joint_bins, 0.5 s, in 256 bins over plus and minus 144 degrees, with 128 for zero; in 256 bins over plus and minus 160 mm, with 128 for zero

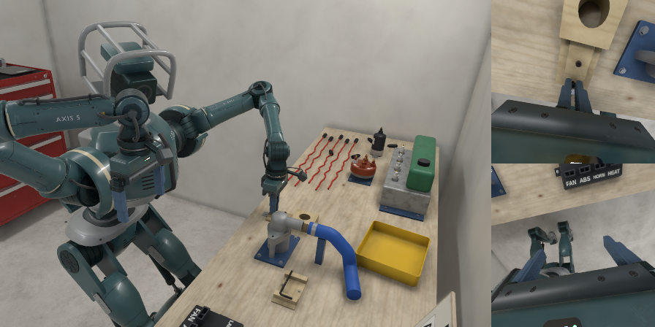R joints 8 132 28 122 144 -93 41, 270 -265 1060, 0 0 -100, 0 -100 0, 110. L joints 119 46 -126 115 -77 69 59, 410 206 814, 1 0 -100, -3 -100 0, 8. Torso joints 247. Base. Camera 735 -789 1480, -36 83 -43, 91 41 3

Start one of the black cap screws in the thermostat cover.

128 128 128 128 128 128 128 255 130 128 129 128 131 130 132 0 128 128 128 128
